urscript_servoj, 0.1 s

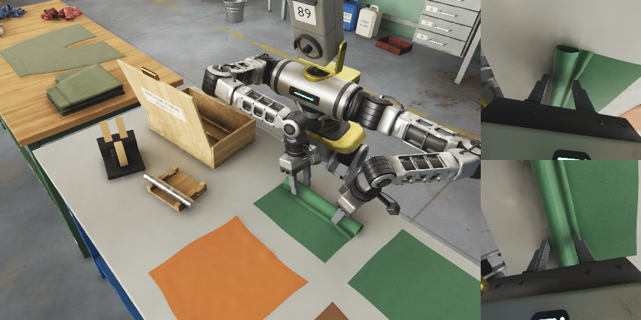R joints 106 -5 -95 93 -78 69 14, 329 159 24, 3 25 -97, 99 -12 0, 46. L joints 110 82 -102 118 -71 88 -61, 345 309 25, -3 -26 -97, 99 -12 0, 46. Torso joints 226. Base. Camera 1009 524 780, -56 -51 -66, -67 74 0
servoj([1.8418, -0.0798, -1.6640, 1.6302, -1.3651, 1.2004, 0.2404]) # right
rq_move(148) # right
servoj([1.9166, 1.4360, -1.7775, 2.0610, -1.2361, 1.5362, -1.0570]) # left
rq_move(149) # left
set_torso([0.226])
set_base([0.000, 0.000, 0.0000])

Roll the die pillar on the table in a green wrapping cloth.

servoj([1.8324, -0.0840, -1.6748, 1.6292, -1.3762, 1.1903, 0.2428]) # right
servoj([1.9007, 1.4386, -1.7843, 2.0655, -1.2501, 1.5180, -1.0606]) # left
set_base([0.000, 0.000, 0.0001])
